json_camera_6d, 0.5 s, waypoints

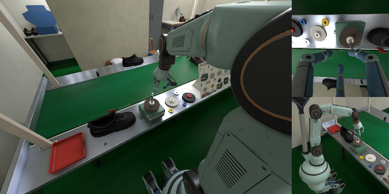R 79 -61 580, -5 55 83, -100 -5 -3, 47, tips 0 -32 147, 27 16 147, -27 15 146. Base. Camera 618, 0 -71 -70
{"arm": {"position": [0.079, -0.061, 0.580], "rotation": [-0.027, 0.834, -0.551, -0.998, -0.050, -0.026], "gripper": 0.047, "thumb": [0.000, -0.032, 0.147], "index": [0.027, 0.016, 0.147], "middle": [-0.027, 0.015, 0.146]}, "base": [0.000, 0.000, 0.000]}

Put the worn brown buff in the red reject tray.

{"arm": {"position": [0.041, 0.006, 0.632], "rotation": [-0.019, 0.711, -0.703, -1.000, -0.020, 0.006], "gripper": 0.047, "thumb": [0.000, -0.032, 0.146], "index": [0.028, 0.016, 0.147], "middle": [-0.027, 0.016, 0.147]}, "base": [0.000, 0.000, 0.000]}
